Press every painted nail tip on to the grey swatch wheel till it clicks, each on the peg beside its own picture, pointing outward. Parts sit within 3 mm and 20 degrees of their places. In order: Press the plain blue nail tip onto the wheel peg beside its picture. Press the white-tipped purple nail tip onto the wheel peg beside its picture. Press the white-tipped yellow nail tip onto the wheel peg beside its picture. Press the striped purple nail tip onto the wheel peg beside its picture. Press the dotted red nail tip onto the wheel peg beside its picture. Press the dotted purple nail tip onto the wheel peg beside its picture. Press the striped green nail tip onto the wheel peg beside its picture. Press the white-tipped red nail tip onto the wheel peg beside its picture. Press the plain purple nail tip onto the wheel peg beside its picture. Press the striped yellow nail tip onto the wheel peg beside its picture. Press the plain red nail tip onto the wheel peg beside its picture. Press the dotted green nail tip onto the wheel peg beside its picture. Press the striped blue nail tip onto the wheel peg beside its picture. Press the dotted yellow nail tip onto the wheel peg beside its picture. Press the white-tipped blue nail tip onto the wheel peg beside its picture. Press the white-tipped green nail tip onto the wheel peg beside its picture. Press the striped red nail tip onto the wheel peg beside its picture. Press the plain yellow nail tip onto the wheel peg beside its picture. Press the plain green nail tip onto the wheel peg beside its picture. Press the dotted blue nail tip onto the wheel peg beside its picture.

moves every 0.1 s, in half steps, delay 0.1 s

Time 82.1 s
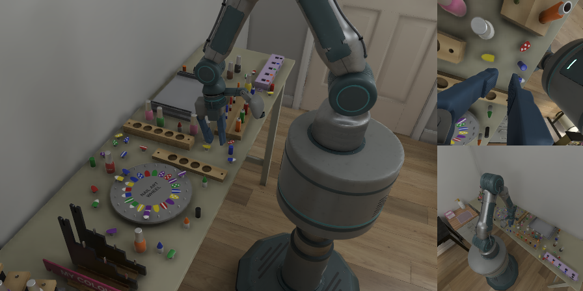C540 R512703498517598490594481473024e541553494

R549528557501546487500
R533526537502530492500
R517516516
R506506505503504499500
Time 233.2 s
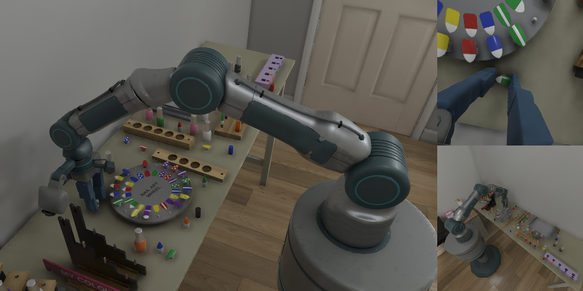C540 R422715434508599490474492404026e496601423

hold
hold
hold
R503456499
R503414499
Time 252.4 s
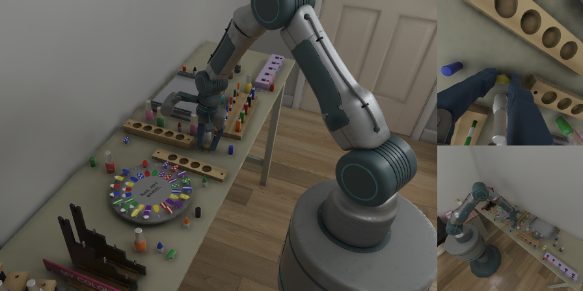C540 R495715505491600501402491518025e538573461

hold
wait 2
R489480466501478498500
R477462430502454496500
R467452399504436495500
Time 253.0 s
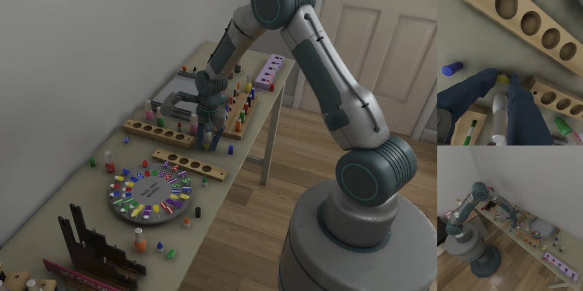C540 R494714503491600501401491513025e538572460

R464458387502426496500
R464462382500422496500
R465464380497420497500
R465468379497418497500
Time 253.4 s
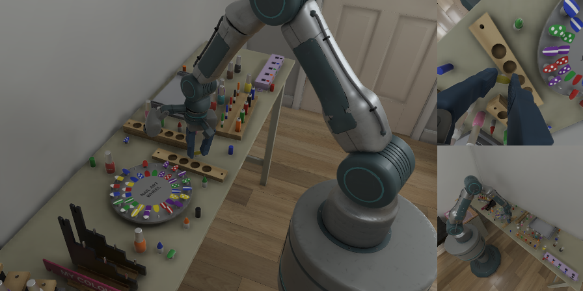C540 R487705481494600500407495464025e535564446

R465474379496418498500
R467482379496418498500
R466490381495418498500
R468496382495416498500
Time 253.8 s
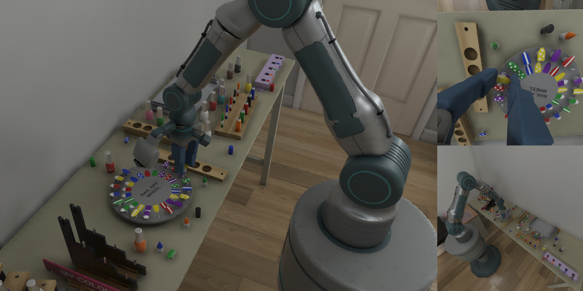C540 R480700457497600497442496418025e532559432

R470502383494416499500
R471504386493418501500
R472508393493422501500
R478510418493438501500
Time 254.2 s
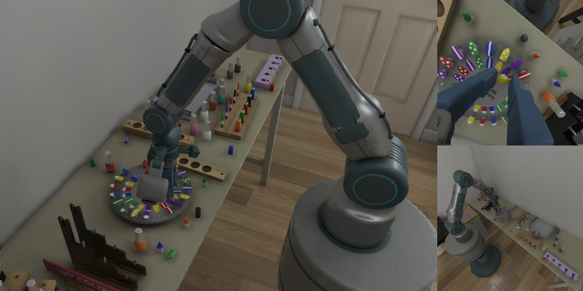C540 R473700433501600494498494400025e527559420

R486514445495460502500
R494508475497480503500
hold
hold
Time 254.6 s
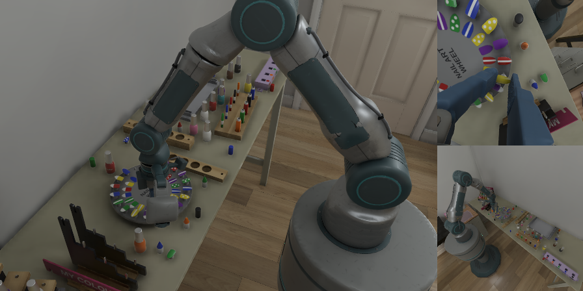C540 R470703420503600492530492405025e523561414

R502498501
hold
hold
R504498502
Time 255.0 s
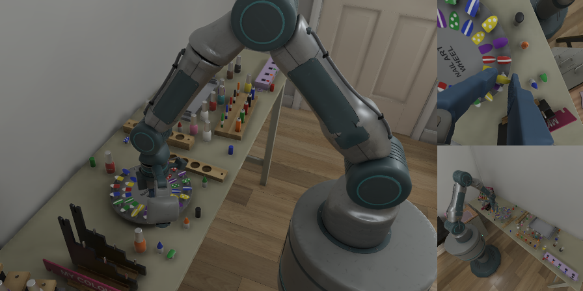C540 R469703420502600492530492405025e523561415

hold
hold
hold
R503504503
R503510503500498500500
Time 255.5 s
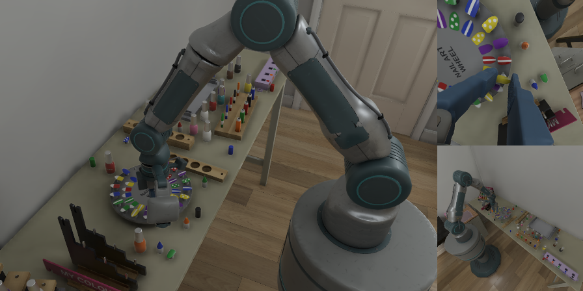C540 R470703420502600492530492405025e523561415

R501514503
R502510501
R504510500
R504510500500500500500
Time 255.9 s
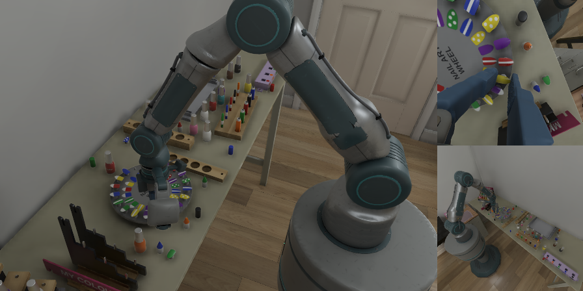C540 R470706421503600492531491405025e521563415

R504512500
R504514502
hold
hold
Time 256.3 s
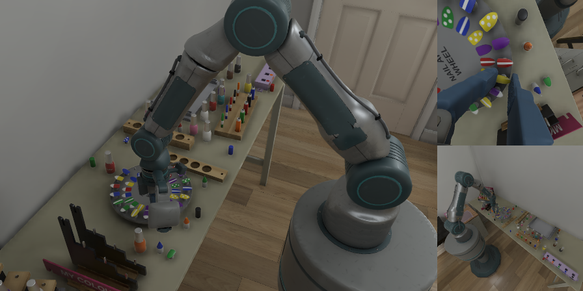C540 R470708420503600492531492405025e520564415

R504502502
R502498501500500500510
R503498499500500500509
hold
hold
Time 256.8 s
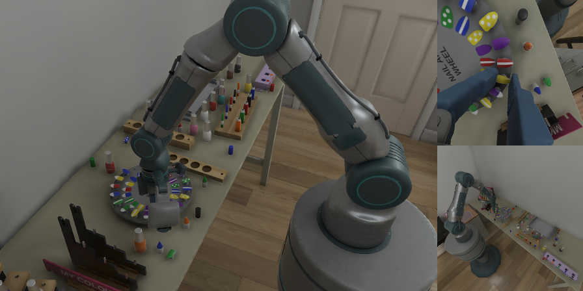C540 R470708420503600492531491405028e520564415

R502498501
hold
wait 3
R503492499
R503488497
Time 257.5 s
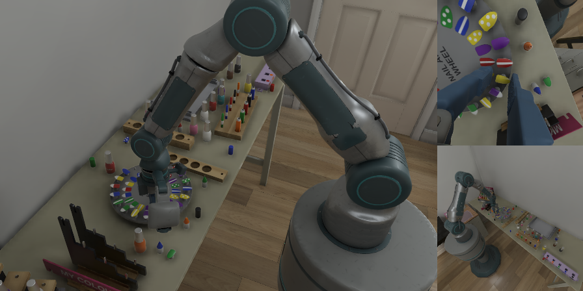C540 R470707420503600492531491405034e520564415

R503480497
R504474495500502500500
R508466477500518500500
R516466455502538501500
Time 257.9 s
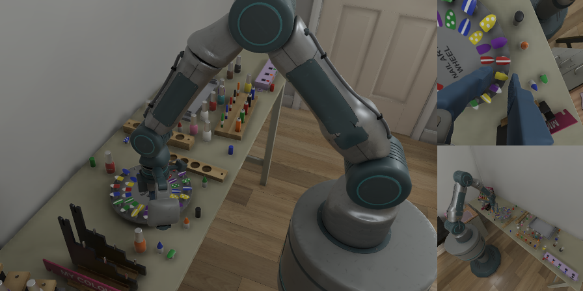C540 R470704419503600492530491405034e522562414

R524474428502562501500
R529492408500576500500
R529516408498576499500
R524536423498568499500
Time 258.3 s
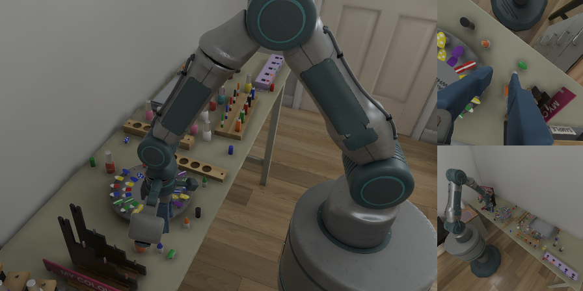C540 R475700403499600492485492401034e527557407

R517546453497546501500
R511542476499522502500
R505524494499508502500
hold
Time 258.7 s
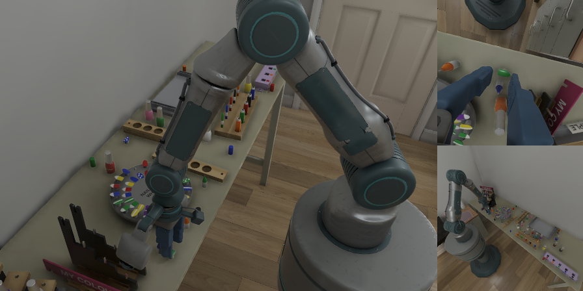C540 R477710394496600493458492409034e523560400

hold
hold
R503504497500500500500
R502512495500502500500
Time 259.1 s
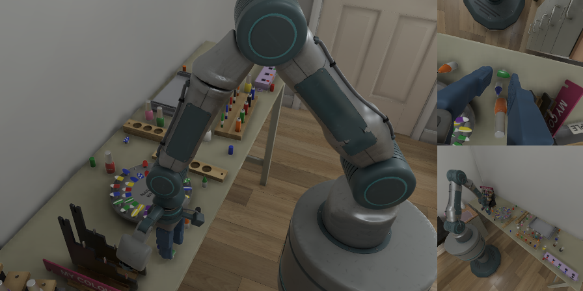C540 R477710394496600492458491410034e523560400

R501518494
R502520496
R504516502
R505508504
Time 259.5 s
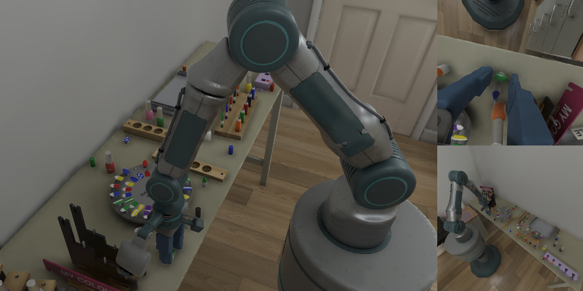C540 R477714393496600492457492410034e520563400

R503500503
hold
hold
R502498501500500500466
hold
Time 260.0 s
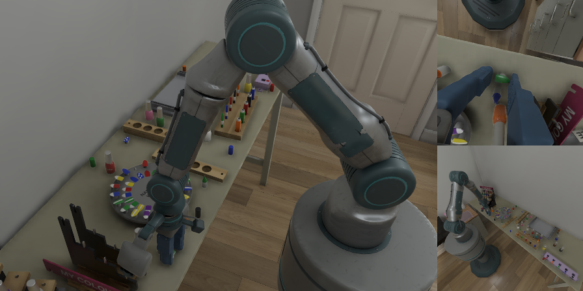C540 R477715394496600492457491410034e519564400

hold
hold
hold
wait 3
R500458504500506500500
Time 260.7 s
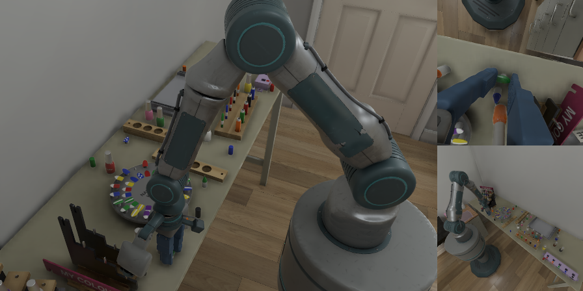C540 R477715394496600492457491410025e519564400

R499420513500514500500
R493400534501532498500
R488408556502552495500
R477424580503572493500
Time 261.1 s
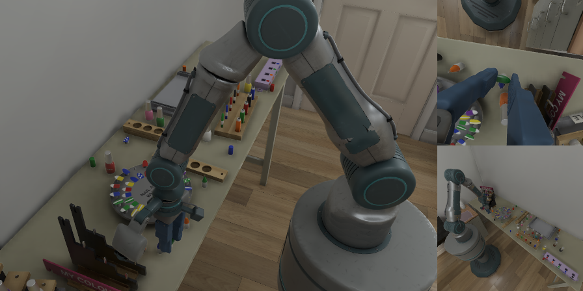C540 R477702397496600493447491415025e528556402

R473444593503584493500
R474472600502592495500
R475496603504592495500
R478512602506592496500
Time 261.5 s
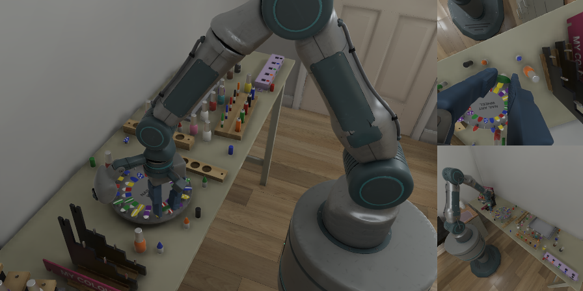C540 R471691415498600495410496457025e533553409

R479518603508592497500
R484520603507594499500
R484518603506594501500
R486518602508592502500
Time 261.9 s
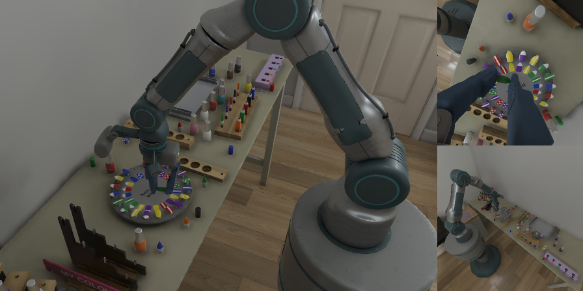C540 R466694436499600499402499522025e528558419

R487518600508592502500
R490518599507592503500
R491518597507592503500
R492518595507592503500
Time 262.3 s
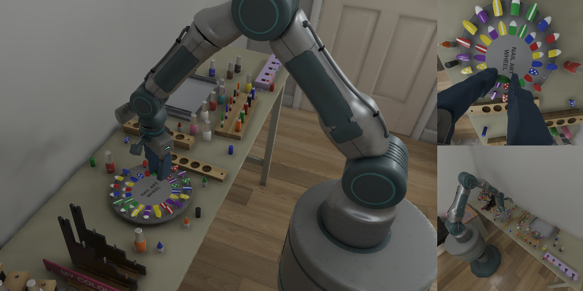C540 R463697456499600504437497578025e525564429

R490520588506586505500
R493520567506566505500
R498516543505544502500
R501508518504522502500
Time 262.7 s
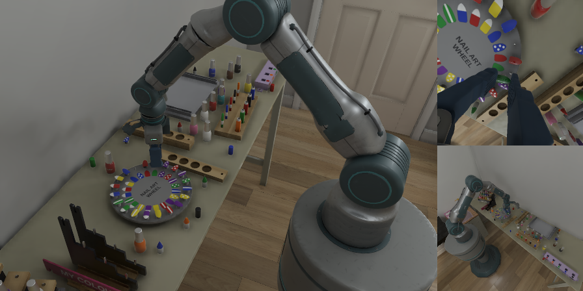C540 R461702474500600507491493599025e522570437

hold
R503500499
hold
R500500500500498500500
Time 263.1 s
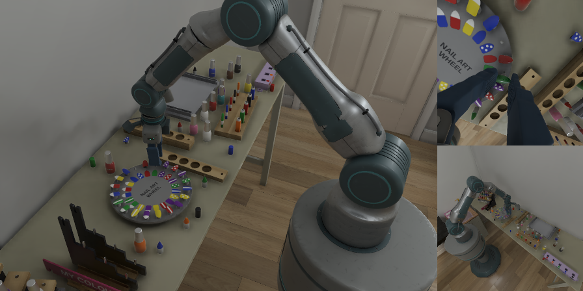C540 R461703477500600509501491600025e521571439

R497504501500492500500
R496510500500488500500
R497508501500490500500
hold
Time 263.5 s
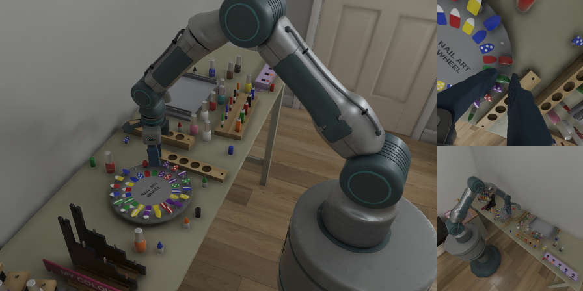C540 R460704477500600509496491600025e520573439

hold
hold
hold
R503504499
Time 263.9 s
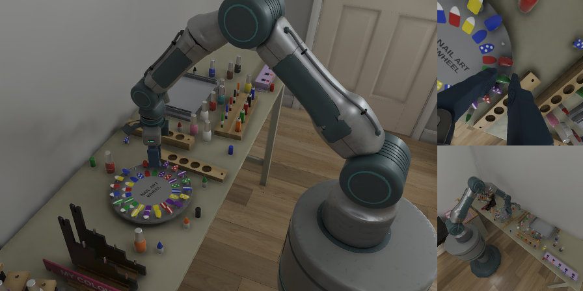C540 R460705477500600509494491599025e520573439

R503508499
R503512499
R503512499
R503516497
